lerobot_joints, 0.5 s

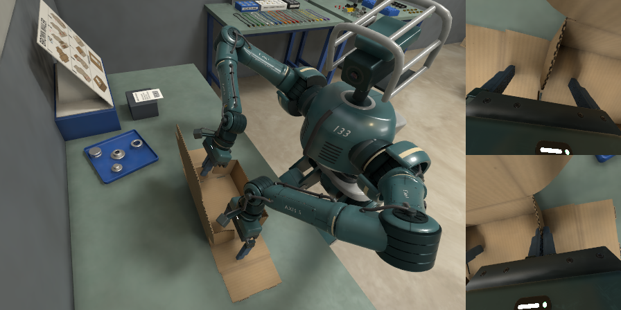R joints 123 30 -124 118 78 -60 91, 470 -112 50, 46 0 -89, -2 -100 -1, 3. L joints 118 31 -124 110 92 -60 71, 468 126 17, 24 -1 -97, -6 -100 0, 108. Torso joints 247. Base. Camera 673 428 717, -35 -61 -71, -90 42 9
{"right_j1.pos": 122.5, "right_j2.pos": 30.1, "right_j3.pos": -124.3, "right_j4.pos": 118.3, "right_j5.pos": 78.4, "right_j6.pos": -60.3, "right_j7.pos": 91.3, "right_grip.pos": 2, "left_j1.pos": 117.5, "left_j2.pos": 31.3, "left_j3.pos": -124.5, "left_j4.pos": 110.1, "left_j5.pos": 92.4, "left_j6.pos": -59.8, "left_j7.pos": 71.4, "left_grip.pos": 98, "t1.pos": 246.7, "forward.pos": 0.0, "left.pos": 0.0, "turn_left.pos": 0.0}

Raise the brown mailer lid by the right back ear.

{"right_j1.pos": 121.8, "right_j2.pos": 30.0, "right_j3.pos": -124.6, "right_j4.pos": 118.3, "right_j5.pos": 78.4, "right_j6.pos": -60.3, "right_j7.pos": 91.8, "right_grip.pos": 4, "left_j1.pos": 116.2, "left_j2.pos": 30.9, "left_j3.pos": -125.4, "left_j4.pos": 109.4, "left_j5.pos": 91.6, "left_j6.pos": -59.0, "left_j7.pos": 72.3, "left_grip.pos": 99, "t1.pos": 245.6, "forward.pos": -0.1, "left.pos": 0.1, "turn_left.pos": 0.0}
